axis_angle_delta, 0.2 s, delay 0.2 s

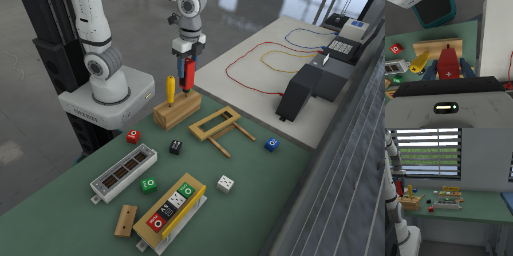R 399 46 188, -1 0 -100, 30 95 0, 54. Camera 690 -591 631, -25 64 -72, 90 43 7

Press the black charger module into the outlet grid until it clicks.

position: 0.0 0.0 1.2; rotation: -0.91 -0.41 -0.07 0.1; gripper: 5.6
